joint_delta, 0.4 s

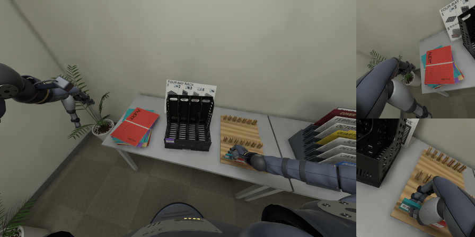R joints 26 73 -80 105 -6 -32 116, 410 -366 848, 8 23 -97, 94 -33 0, 4, tips 15 36 123, 24 54 125, 7 54 126, -10 42 57, -22 41 52. L joints 49 64 -22 127 64 -98 43, 469 308 1244, 0 0 -100, -100 0 0, 96, tips 15 12 123, 21 -106 124, 4 -106 125, -12 -107 122, -28 -104 102. Torso joints 852. Base. Head -6 49. Camera 129 -8 1560, 66 -6 -75, -10 -100 0

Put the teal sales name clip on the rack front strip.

R550509505579596431418496t501513496i498493497m499493497r500500500l500500500 L500500500499500501499500 B500500500 E501500
